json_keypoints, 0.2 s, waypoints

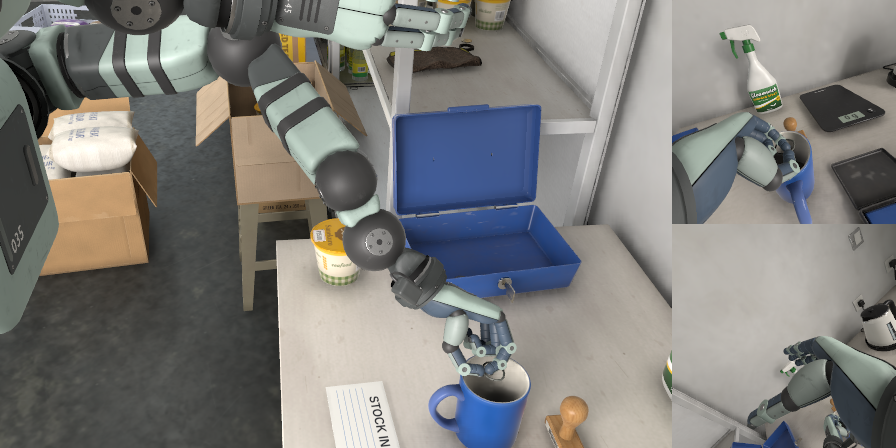R 504 -104 546, 66 75 -9, 73 -66 -17, 81, tips 13 -10 103, 18 89 104, 3 90 105, -11 90 102. L 624 -112 108, 13 -57 -81, -98 -18 -4, 0, tips 15 -31 91, 16 -44 92, 5 -36 58, -8 -35 51. Camera 402 -621 680, 8 82 -57, 100 -9 1
{"right": {"points": [425.2, -193.5, 556.9, 467.5, -70.5, 554.2, 540.9, -137.3, 537.4], "thumb": [12.5, -10.3, 103.3], "index": [17.8, 89.0, 104.3], "middle": [3.3, 89.6, 105.3], "ring": [-10.6, 89.9, 102.2]}, "left": {"points": [608.3, -43.7, 205.1, 614.5, -113.5, 107.1, 634.2, -110.0, 107.9], "thumb": [15.0, -31.4, 90.6], "index": [15.8, -43.9, 91.9], "middle": [5.1, -36.5, 57.7], "ring": [-8.5, -34.8, 50.8]}}

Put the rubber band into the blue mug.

{"right": {"points": [425.3, -192.9, 556.8, 467.6, -69.9, 554.0, 541.0, -136.7, 537.4]}, "left": {"points": [612.4, -44.1, 201.1, 618.6, -113.8, 103.1, 638.3, -110.3, 103.9], "thumb": [15.2, -33.7, 89.2], "index": [16.3, -40.6, 89.9], "middle": [5.0, -36.4, 58.3], "ring": [-8.4, -33.9, 51.5]}}
